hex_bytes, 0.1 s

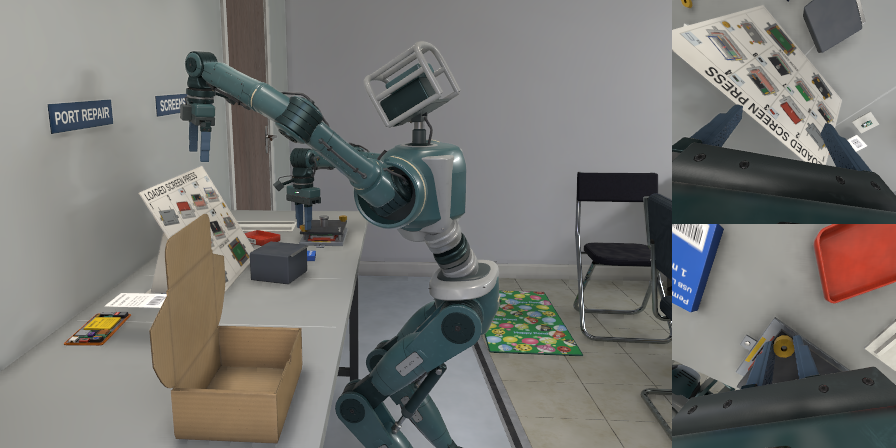R -105 443 1853, 0 100 0, -70 0 72, 27. L -341 172 1508, -11 99 6, 42 10 -90, 110. Base. Camera 504, 0 23 97, 100 1 0

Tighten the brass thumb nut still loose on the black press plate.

8077FF8007FE7FA866D56800800800800800800000800800800
